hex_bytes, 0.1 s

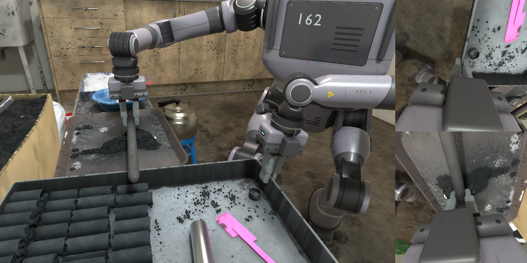R -183 313 699, 1 100 0, -97 1 -24, 21. L 173 358 505, -16 99 -3, -96 -16 -21, 5. Camera 402, 1 44 90, 100 -3 0

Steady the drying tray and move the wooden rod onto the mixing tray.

6E085180D8117F77F2FFF800800800800800800FFA
